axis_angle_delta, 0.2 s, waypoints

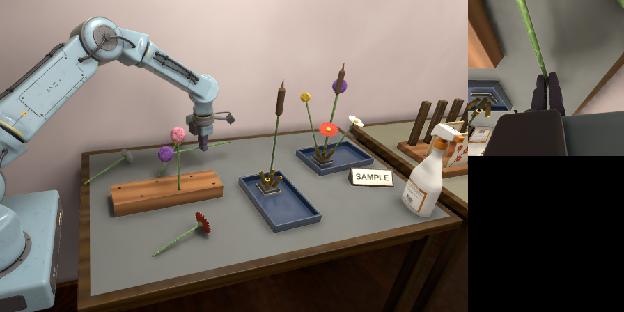R 610 309 75, 4 1 -100, -29 96 0, 5. Base. Camera 330 -659 628, 32 80 -50, 94 -33 7

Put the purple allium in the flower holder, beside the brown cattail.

position: 0.6 -0.5 0.8; rotation: -0.27 -0.26 0.93 4.8; gripper: 0.6
base: 0.0 0.0 0.0
